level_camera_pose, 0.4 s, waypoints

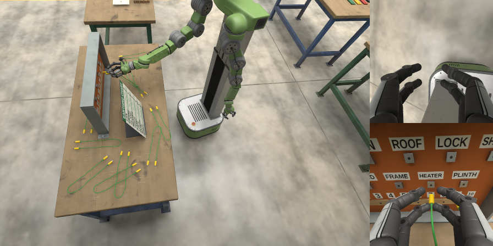R -442 1082 1008, -95 27 -15, -16 0 99, 22, tips 18 -19 146, 18 19 146, -18 9 144, -18 -9 144. L 570 1621 1024, 30 96 0, -89 27 -38, 40, tips 18 28 147, 18 -28 147, -18 -28 147, -18 28 147. Base. Camera 2112, 7 87 49, 100 -8 0
R390770502405527485484500599022t500500500i500500500m500500500r500500500 L643905506530596500411527462040t500500500i500500500m500500500r500500500 B500500500

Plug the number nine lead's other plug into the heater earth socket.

R384771501404526485484500599022i500501500m500484492r500516492
